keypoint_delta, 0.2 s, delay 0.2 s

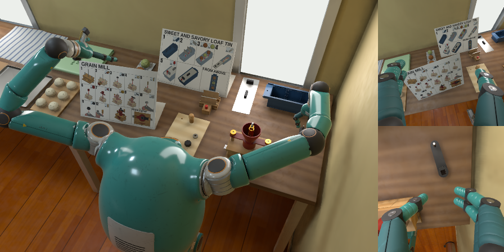R 477 1190 945, 0 100 -1, 89 0 -45, 49, tips 0 -33 145, 12 33 146, -12 32 147. L -390 826 1075, 35 61 71, 81 18 -56, 126, tips 0 75 145, 12 -74 147, -12 -74 147. Base. Camera 1338, -3 77 63, 100 4 0

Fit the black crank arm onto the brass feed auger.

R520581519496500502504500498t500500500i500500500m500500500 L501500500499500501499500501
